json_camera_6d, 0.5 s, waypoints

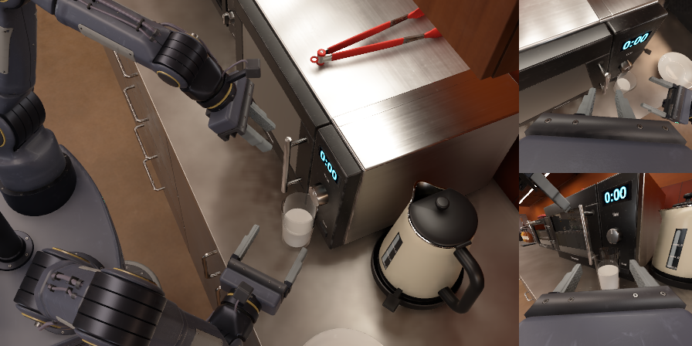R 34 131 1128, 47 -74 48, 88 40 -25, 89. L 11 -68 1108, 62 50 61, -14 83 -54, 36. Camera 2054, 1 -54 -84
{"right": {"position": [0.034, 0.131, 1.128], "rotation": [0.011, -0.544, -0.839, 0.881, 0.403, -0.249], "gripper": 0.089}, "left": {"position": [0.011, -0.068, 1.108], "rotation": [0.775, -0.245, -0.583, -0.141, 0.831, -0.538], "gripper": 0.036}}

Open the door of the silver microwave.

{"right": {"position": [0.038, 0.124, 1.139], "rotation": [0.006, -0.541, -0.841, 0.852, 0.444, -0.279], "gripper": 0.089}, "left": {"position": [0.018, -0.062, 1.115], "rotation": [0.775, -0.245, -0.583, -0.141, 0.831, -0.538], "gripper": 0.036}}
